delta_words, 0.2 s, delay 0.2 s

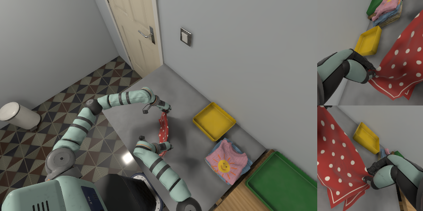R -52 855 184, 2 100 1, 95 -2 31, 0, tips 14 36 102, 19 45 105, 3 47 105. L -50 854 411, 1 100 -1, -100 2 8, 0, tips 11 -38 102, 17 -46 105, 3 -45 104. Base. Camera 983, -10 88 47, 99 11 0

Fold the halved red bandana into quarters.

R right 31 down 26 cw 5 tipleft 1t503520490i497484492m501491496 L right 30 down 26 tipaway 1 ccw 1 tipleft 1t504481490i500517492m501507497
